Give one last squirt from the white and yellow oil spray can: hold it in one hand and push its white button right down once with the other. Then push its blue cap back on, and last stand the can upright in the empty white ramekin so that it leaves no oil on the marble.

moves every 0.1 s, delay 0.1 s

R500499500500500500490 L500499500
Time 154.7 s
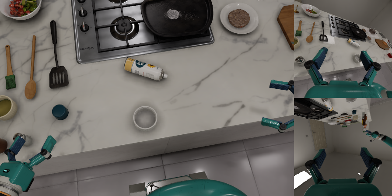C569 R577653307410529534464499407096e615627218 L428667286521536591592462493096e478625204

R496503503500500499500
R489509509499500497500
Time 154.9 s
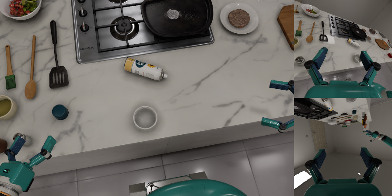C569 R577653307411529534464499407095e615627218 L428667286521536591592462493096e478625204

R481517516498500495500
R474523522498500494500
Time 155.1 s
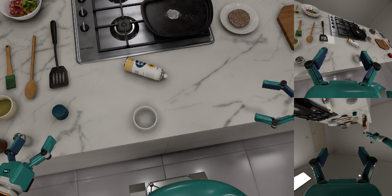C569 R574656310411532533464499407086e616627219 L428667286521536591592462493096e478625204

R469527526498500493500
R467529527497500492500
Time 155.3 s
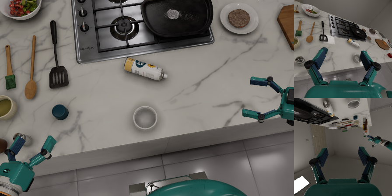C569 R567662315413537533465499406086e618628224 L428667286521536591592462493096e478625204

R467530528497500492500
R467530528498500492500
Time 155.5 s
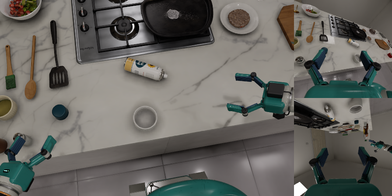C569 R560669321415543531465499406086e620628231 L428667286521536591592462493096e478625204

R467529528498500492500
R467529528497500492500
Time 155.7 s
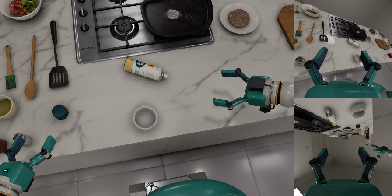C569 R553675327418549530466500406086e619628241 L428667286521536591592463493096e478625204

R467530528497500492500
R467530528498500492500
